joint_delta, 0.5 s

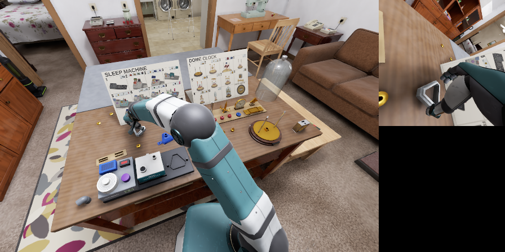R joints -51 43 81 17 -20, 497 535 41, 20 -9 -98, 40 92 0, 76, tips 15 1 124, 21 92 126, 4 92 125. Torso joints 485. Base. Head 7 50. Camera 17 182 653, 64 8 -76, 12 -99 0

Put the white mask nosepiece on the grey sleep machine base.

R498516505480500501t500500500i500500500m500500500 E501500
